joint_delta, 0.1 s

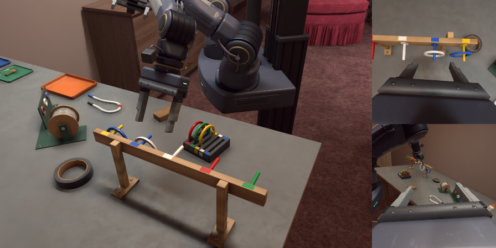R joints 22 20 14 112 66 71 29, 430 -76 272, 12 99 -11, 93 -8 36, 110. L joints -26 62 -118 114 82 61 122, 359 525 166, 34 40 -85, 76 -65 0, 81. Torso joints 461. Camera 322 1131 580, -5 -81 -58, -99 10 -6

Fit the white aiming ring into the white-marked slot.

L512523502484501500553500
